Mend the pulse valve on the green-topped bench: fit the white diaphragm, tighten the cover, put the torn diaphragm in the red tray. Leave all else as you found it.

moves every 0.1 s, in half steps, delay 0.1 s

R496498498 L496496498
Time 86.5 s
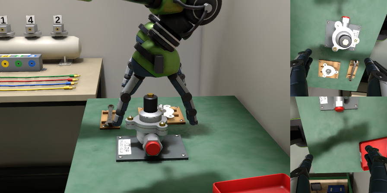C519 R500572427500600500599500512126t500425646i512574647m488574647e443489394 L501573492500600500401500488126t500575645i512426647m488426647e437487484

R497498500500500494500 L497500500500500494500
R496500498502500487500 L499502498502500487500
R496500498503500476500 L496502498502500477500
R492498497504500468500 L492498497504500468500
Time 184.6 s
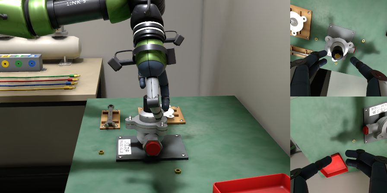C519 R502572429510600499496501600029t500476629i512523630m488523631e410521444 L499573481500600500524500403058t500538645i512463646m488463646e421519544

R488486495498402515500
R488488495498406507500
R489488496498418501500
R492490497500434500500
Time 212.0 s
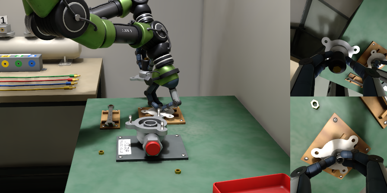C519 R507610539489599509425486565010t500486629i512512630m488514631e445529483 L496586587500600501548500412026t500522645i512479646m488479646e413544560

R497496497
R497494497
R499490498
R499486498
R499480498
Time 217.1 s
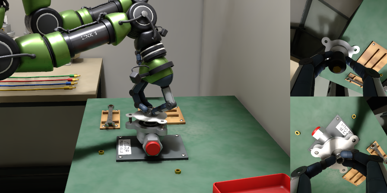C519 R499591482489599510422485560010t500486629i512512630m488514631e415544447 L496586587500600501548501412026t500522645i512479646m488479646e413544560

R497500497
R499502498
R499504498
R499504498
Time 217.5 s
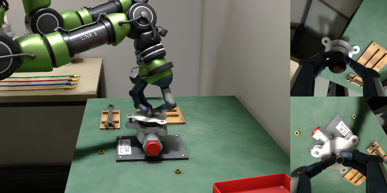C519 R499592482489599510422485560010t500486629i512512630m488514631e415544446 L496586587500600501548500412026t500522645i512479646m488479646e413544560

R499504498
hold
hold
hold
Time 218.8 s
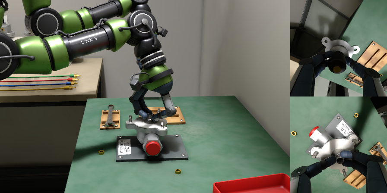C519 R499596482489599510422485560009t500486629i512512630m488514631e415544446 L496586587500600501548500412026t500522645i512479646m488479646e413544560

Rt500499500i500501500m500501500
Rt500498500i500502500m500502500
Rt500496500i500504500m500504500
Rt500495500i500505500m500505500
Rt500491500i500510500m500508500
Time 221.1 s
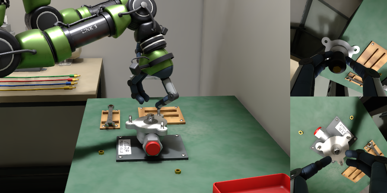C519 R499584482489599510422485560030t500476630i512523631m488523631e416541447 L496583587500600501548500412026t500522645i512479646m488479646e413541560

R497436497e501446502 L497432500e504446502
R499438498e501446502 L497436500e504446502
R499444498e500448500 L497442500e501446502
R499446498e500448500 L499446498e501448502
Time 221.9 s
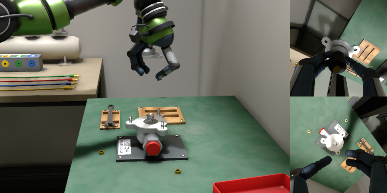C519 R499565482489599510422485560030t500476630i512523631m488523631e416523447 L496564587500600501548500412026t500522645i512479646m488479646e414523560

hold
hold
hold
R498500470500502497500t500504500i500496500m500496500
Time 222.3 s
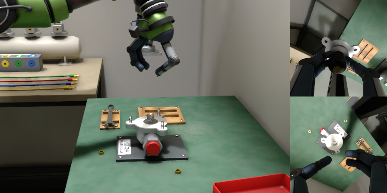C519 R499564482489599510422485560030t500476630i512523631m488523631e416521447 L496563587500600501548500412026t500522645i512479646m488479646e413521560

R499504438496502495500t500502499i500498499m500498499 L498494494
R497508396495504494500t500503500i500497500m500497500 L496496471
R498508369492504491500t500502499i500499499m500498499 L498498440500504500500
R496510352492504491500t500504498i500497499m500497499 L498500401500506500500
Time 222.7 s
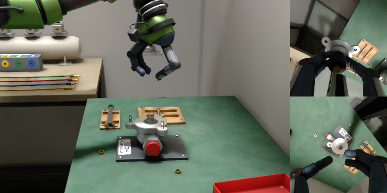C519 R499566468492599508422488562024t500479629i512520630m488520631e410521444 L497563583500600501548500412026t500522645i512479646m488479646e412521559

R497510347491504489500t500501500i500499500m500499500 L499502371499508498500
R497512344489506491500t500503499i500498499m500498499 L499502355499510498500
R498512348489506491500t500499501i500500501m500500501 L499504350497510500500
R496510368491504492500 L499504350497512500500
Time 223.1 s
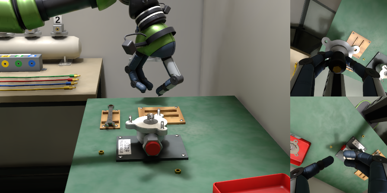C519 R500568442497600504424495565020t500481628i512518630m488518630e402521444 L497564560500600501543500410026t500522645i512479646m488479646e407521555

R496508395492504494500i500501501 L499506350498510501500
R497504436 L499504350499510498500
L498504348499510498500
L498504348497512500500
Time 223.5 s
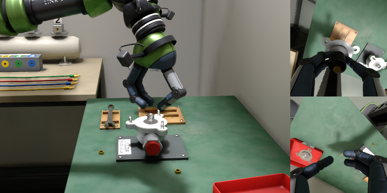C519 R500569428500600501425499566022t500480629i512519631m488519631e401521445 L498566535500600501537501407026t500522645i512479646m488479646e406521555

R497498497499500498500 L499504350497512500500
L501504348497510500500
L501504348499510498500
L501504348499510498500
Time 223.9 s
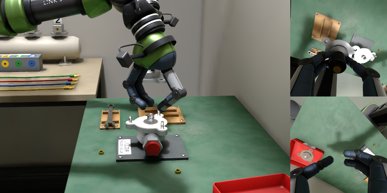C519 R500569428500600500425500566022t500480629i512519631m488519631e400521445 L499567509500600500531500405026t500522645i512479646m488479646e412521552

L500504351499510498500
L499512365497510500500
L499522389497508500500
L499534429
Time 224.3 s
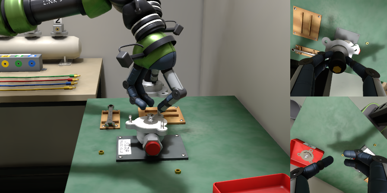C519 R500569427500600500425500566022t500480629i512519631m488519631e400521445 L499569486500600500525500403026t500522645i512479646m488479646e420520546

L500540466
L499538490
L497532500
L498518501
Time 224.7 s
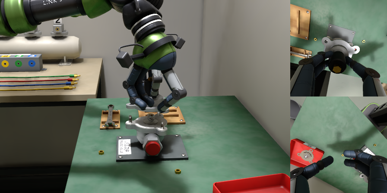C519 R500569427500600500425500566022t500480629i512519631m488519631e400521445 L499576481500600500525500403026t500522645i512479646m488479646e421519544

hold
hold
hold
hold
hold
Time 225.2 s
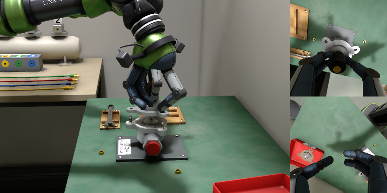C519 R500569427500600500425500566022t500480629i512519631m488519631e400521445 L499578481500600499525499403026t500522645i512479646m488479646e421519544

R498498504 L497496503
R498498507 L498498504
hold
hold
L497496503
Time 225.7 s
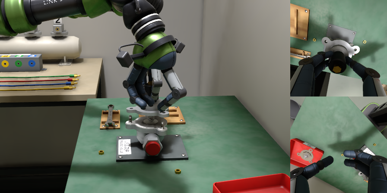C519 R500569428500600500425500566022t500480629i512519631m488519631e400521445 L499578482500600499525499403026t500522645i512479646m488479646e421519544

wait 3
L496502501
L496506501501502502500
L494510502504502502500
L496508501
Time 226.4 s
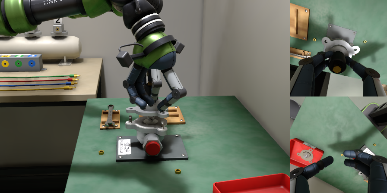C519 R500569428500600500425500566022t500480629i512519631m488519631e400521445 L499579482499600500524500403026t500522645i512479646m488479646e421519544

L497506503
L498504501
L497502503
hold
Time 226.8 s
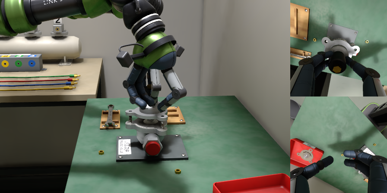C519 R500569428500600500425500566022t500480629i512519631m488519631e400521445 L499580482499600501524501403026t500522645i512479646m488479646e422519544

L494498502
L494498500
L496498498
L499498498
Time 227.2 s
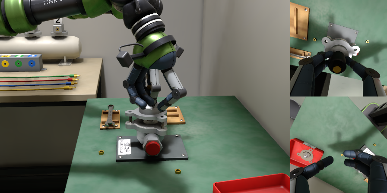C519 R500569428500600500425500566022t500480629i512519631m488519631e400521445 L498581482499600501524501403026t500522645i512479646m488479646e421519544

L500498500
L501500502
hold
L498498504
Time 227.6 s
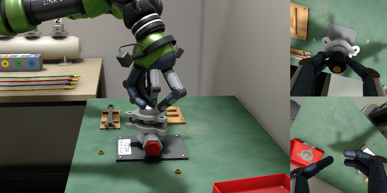C519 R500569428500600500425500566022t500480629i512519631m488519631e400521445 L499581482499600501524501403026t500522645i512479646m488479646e422519544

L497498503
hold
L496500501
L496500501
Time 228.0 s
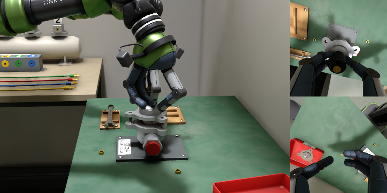C519 R500569428500600500425500566022t500480629i512519631m488519631e400521445 L499581482499600501524501403026t500522645i512479646m488479646e421519544

L497502500
L498504501
L498506501
L498508501
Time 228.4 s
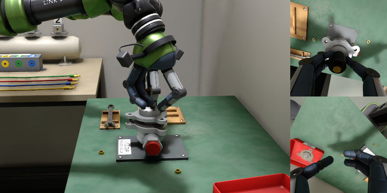C519 R500569428500600500425500566022t500480629i512519631m488519631e400521445 L498582482499600501524501403026t500522645i512479646m488479646e421519544

L498508501
L498508501
L498508501
L498508501
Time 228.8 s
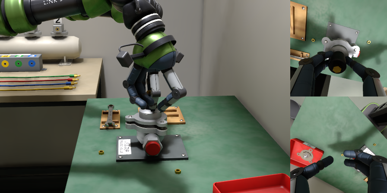C519 R500569428500600500425500566022t500480629i512519631m488519631e400521445 L499584482499600501524501403026t500522645i512479646m488479646e422519544

L498506501
L497504500
L497502500
hold
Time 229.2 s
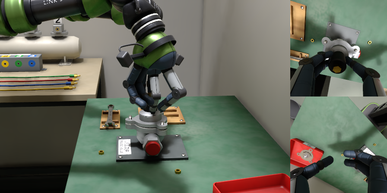C519 R500569428500600500425500566022t500480629i512519631m488519631e400521445 L499586482499600501524501403026t500522645i512479646m488479646e422519543

hold
L497502503t500482493i500517494m500517494
Lt500495499i500505499m500505499
Lt500501500i500499500m500499500
Lt500502500i500497500m500497500
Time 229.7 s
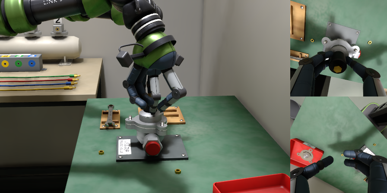C519 R500569428500600500425500566022t500480629i512519631m488519631e400521445 L499586482499600501524502403029t500524645i512478646m488478647e422519543

Lt500503500i500496500m500496500
Lt500504500i500496500m500495500
L498498501t500511500i500490500m500490500
Lt500509500
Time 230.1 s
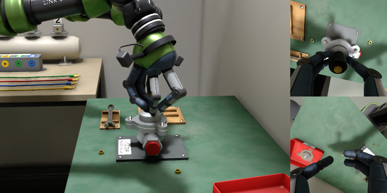C519 R500569428500600500425500566022t500480629i512519631m488519631e400521445 L498586482499600501524501403039t500529645i512473646m488472647e422519544

hold
hold
L498496501t500504500i500496500m500496500
L498490501
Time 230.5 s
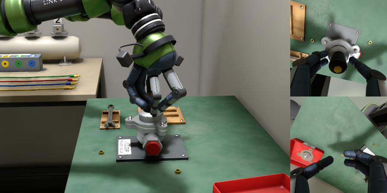C519 R500569428500600500425500566022t500480629i512519631m488519631e400521445 L499586482499600501524501403052t500535645i512466646m488466647e422519544

L498480501
L498466501
L498450501
L497438500
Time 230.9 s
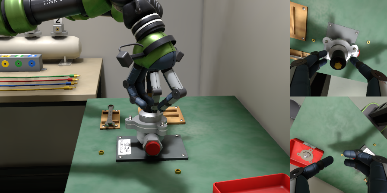C519 R500569428500600500425500566022t500480629i512519631m488519631e400521445 L499581482499600501524501403058t500538645i512463646m488464647e421519544

L497434500
L497452500
L498474501
hold
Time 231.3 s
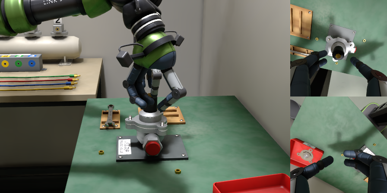C519 R500569428500600500425500566022t500480629i512519631m488519631e400521445 L498573482499600501524501403058t500538645i512463646m488463647e421519544

hold
hold
L497498505i500499500m500499500
L494496529t500509500i500490500m500490500
L492494560500502500500t500518500i500482500m500482500
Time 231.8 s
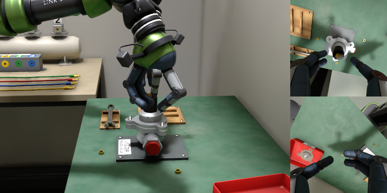C519 R500569428500600500425500566022t500480629i512519631m488519631e400521445 L499572482499600501524501403058t500538645i512463646m488463647e421519544

L486492600t500525500i500475500m500475500
L484490631497504500500t500525500i500475500m500475500
L483486648t500522500i500481500m500481500
R497498505 L481486652499504498500i500489500m500488500
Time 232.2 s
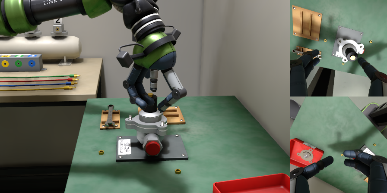C519 R500569428500600501425500566022t500480629i512519631m488519631e400521445 L496571499499600500522500403112t500565646i512436647m488436647e412521551

R495500528500498500500 L479486653i500493500m500493500
R492500560500496500500 L479486653502504499500
R487502601500494500500 L481486655
R484502631500492500500 L482486653501504502500
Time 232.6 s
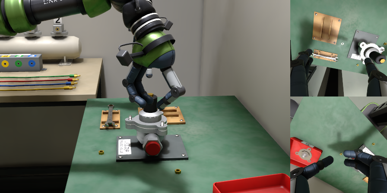C519 R499569434500600500424500565022t500480629i512519631m488519631e399520444 L493569525500600499520499402126t500575645i512426647m488426647e403521555

R483502648500490500500 L482486653501504502500
R481500655502490499500 L482488650
R482500656502490499500 L484490631
R480502657503490500500 L486490605500502500500
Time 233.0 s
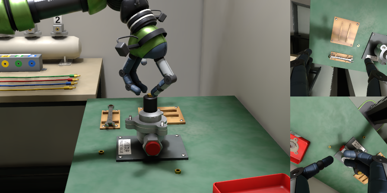C519 R496569459501600500421501561022t500480629i512519631m488519631e401521440 L490567551500600499519499402126t500575645i512426647m488426647e402521554

R482508656501490502500 L490492565
R485518653501490502500 L495496531
R494544643
R504570632 L498500501503500500500
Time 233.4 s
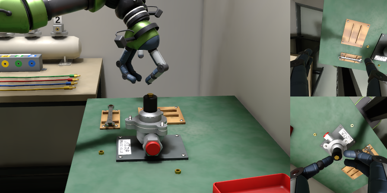C519 R493571485501600499417501556022t500480629i512519631m488519631e411521444 L488566561500600498518498402126t500575645i512426647m488426647e403521554

R511592620
R516606610
R513620592
R509628569 L499498498
